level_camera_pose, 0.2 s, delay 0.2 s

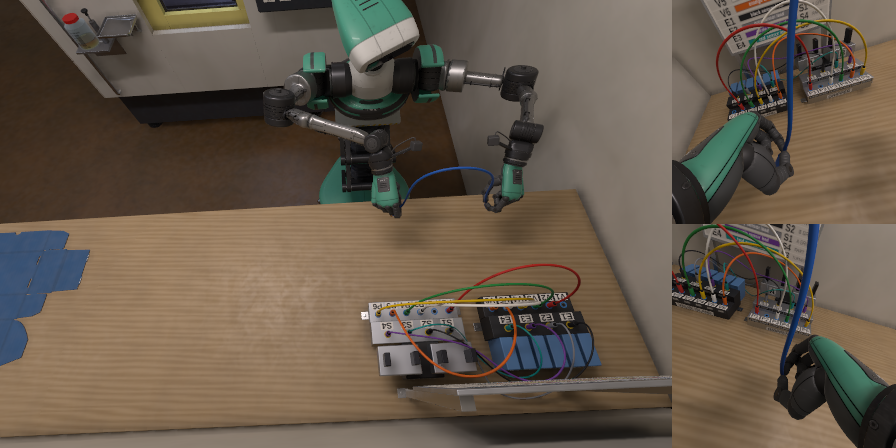R 149 841 463, 37 93 -5, -12 0 -99, 0, tips 19 37 107, 20 53 109, 6 45 62, -10 43 56, -22 41 51. L 403 840 473, -37 93 -7, -18 0 98, 0, tips 18 -38 107, 19 -53 109, 7 -45 63, -10 -43 56, -22 -41 51. Base. Camera 1003, -4 89 45, 100 5 0
R537710366537593495488500401000t500500500i500500500m500500500r500500500l500500500 L601710368463593493482500598000t500500500i500500500m500500500r500500500l500500500 B500500500

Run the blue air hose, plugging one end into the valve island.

R538711366537593496488500401000t500511494i501489494r500499500l501500500 Lt501489493i503512493 B562546500
